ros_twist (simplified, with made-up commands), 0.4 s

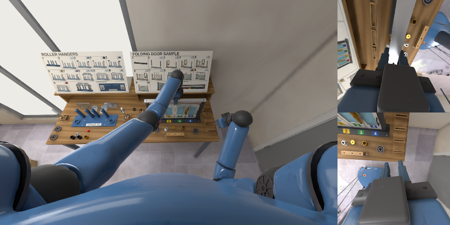R 441 -316 292, 39 0 -92, 25 -96 10, 26. L 632 -48 261, 0 -1 -100, -100 -1 0, 27. Base. Head 0 58. Camera 100 0 956, 53 0 -85, 0 -100 0

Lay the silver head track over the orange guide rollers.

right_twist: {linear: {x: 0.000, y: 0.000, z: 0.000}, angular: {x: 0.00, y: 0.00, z: 0.00}}
right_gripper: {position: 0.026}
left_twist: {linear: {x: 0.005, y: -0.004, z: -0.018}, angular: {x: 0.02, y: 0.00, z: 0.00}}
left_gripper: {position: 0.000}
cmd_vel: {linear: {x: 0.000, y: 0.000}, angular: {z: 0.000}}
head: {pan: 0.00, tilt: 0.00}
